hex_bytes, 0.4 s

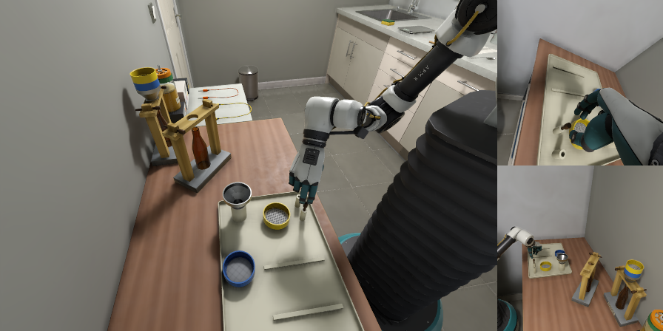R 149 491 398, -1 100 -1, -36 -1 -93, 28, tips 15 25 125, 24 69 125, 6 68 125, -10 40 66, -22 39 60. Base. Camera 619, -2 69 72, 100 3 0

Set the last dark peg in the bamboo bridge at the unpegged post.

80E81390281A806800B43800800800800800800800800800800800800800800800800800800
